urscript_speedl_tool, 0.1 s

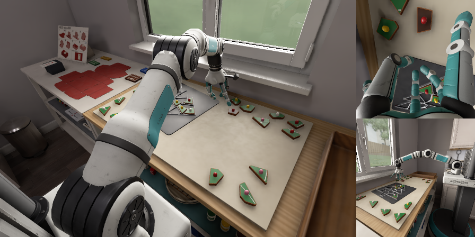R 165 529 817, 11 99 1, -99 11 -6, 24, tips 0 -20 147, 107 -35 135, 12 16 146, -12 16 146, -113 -36 129. Base. Camera 613, -5 63 77, 100 7 0

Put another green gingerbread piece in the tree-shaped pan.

speedl(in_tool([0.117, -0.234, 0.027, 0.03, -0.11, -0.92]), a=5)
rq_move(217)
set_thumb([0.000, 0.000, 0.000])
set_index([0.000, 0.000, 0.000])
set_middle([0.000, 0.000, 0.000])
set_ring([0.000, 0.000, 0.000])
set_little([0.000, 0.000, 0.000])
set_base([0.000, 0.000, 0.00])
